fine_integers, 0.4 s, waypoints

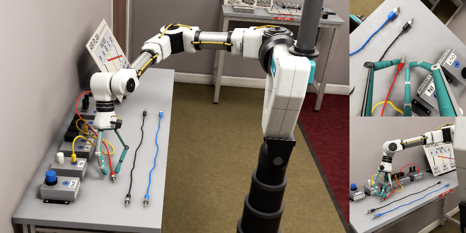R 560 86 32, -10 33 -94, 97 25 -2, 22, tips 0 -31 200, 9 5 200, -10 5 200. Base. Camera 284 1252 894, 5 -88 -47, -99 -9 7
56012,8579,3160,-17470,-22390,-2911,2241,0,-3081,19988,941,524,19965,-989,532,19989,0,0,0

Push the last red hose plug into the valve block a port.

55491,7839,1219,-16534,-22996,-2743,2272,0,-3087,19985,984,509,19975,-977,531,19993,13,2,1
